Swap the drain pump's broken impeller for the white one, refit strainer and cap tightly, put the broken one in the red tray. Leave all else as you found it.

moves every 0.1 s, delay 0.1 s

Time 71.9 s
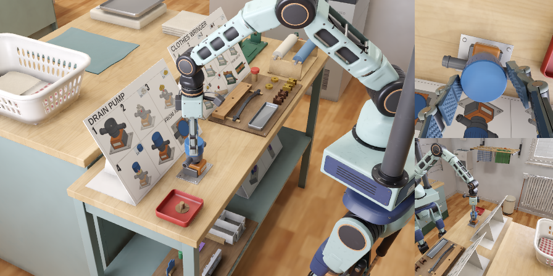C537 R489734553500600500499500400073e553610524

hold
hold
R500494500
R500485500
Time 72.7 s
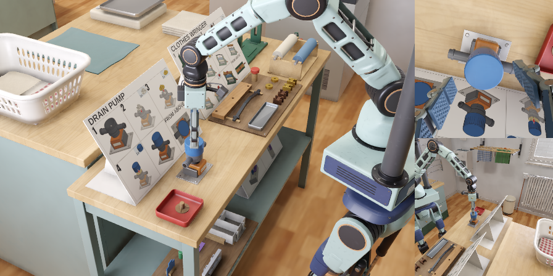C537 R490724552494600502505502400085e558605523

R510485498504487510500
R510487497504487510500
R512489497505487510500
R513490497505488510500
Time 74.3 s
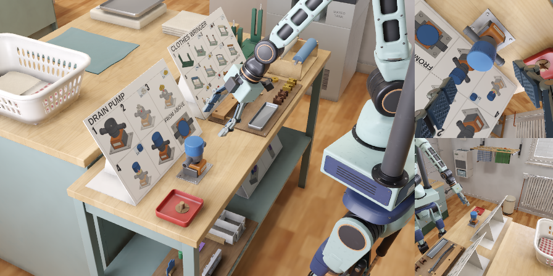C537 R506709548451587510547536419085e597583527

hold
hold
hold
hold
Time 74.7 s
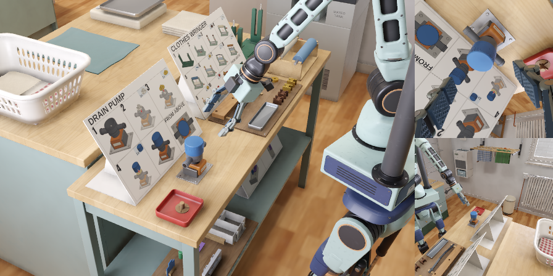C537 R506709548451587510547536419085e597583527

hold
hold
hold
hold
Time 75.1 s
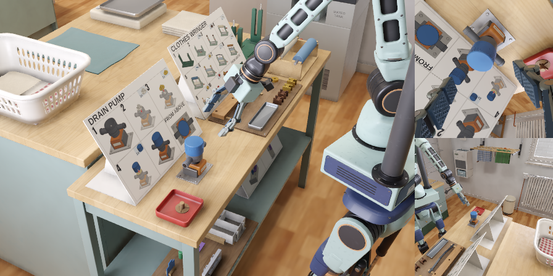C537 R506709548451587510547536419085e597583527

done
